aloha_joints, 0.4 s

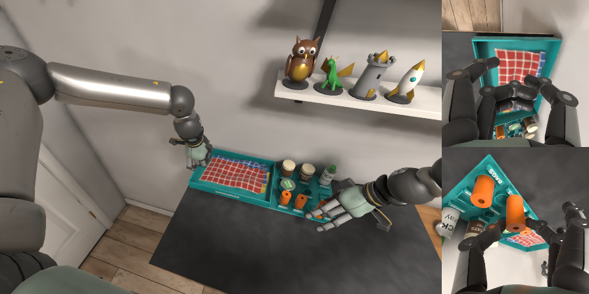R joints 90 60 -99 113 -56 1 -10, 526 -194 104, 19 39 -90, -88 47 1, 27, tips 0 -22 145, 23 78 145, 0 22 146, -23 78 145. L joints 110 44 -122 109 -60 -9 -28, 579 241 115, 31 0 -95, 95 -1 31, 0, tips 0 22 137, 23 -32 146, 0 20 110, -23 20 110. Torso joints 790. Base. Camera 134 26 651, 69 22 -69, 31 -95 0
[1.919, 0.773, -2.124, 1.909, -1.054, -0.149, -0.486, 0.00, 0.000, 0.022, 0.137, 0.023, -0.032, 0.146, 0.000, 0.020, 0.110, -0.023, 0.020, 0.110, 1.564, 1.044, -1.729, 1.975, -0.974, 0.019, -0.168, 0.21, 0.000, -0.022, 0.145, 0.023, 0.078, 0.145, 0.000, 0.022, 0.146, -0.023, 0.078, 0.145, 0.790, 0.000, 0.000, 0.000]

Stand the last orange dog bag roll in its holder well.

[1.920, 0.774, -2.124, 1.911, -1.055, -0.149, -0.485, 0.00, 0.000, 0.023, 0.137, 0.023, -0.033, 0.146, 0.000, 0.020, 0.110, -0.023, 0.020, 0.111, 1.534, 0.966, -1.733, 1.844, -0.948, 0.045, -0.237, 0.10, 0.000, -0.014, 0.143, 0.023, 0.079, 0.145, 0.000, 0.009, 0.142, -0.023, 0.078, 0.145, 0.790, 0.000, 0.000, 0.000]
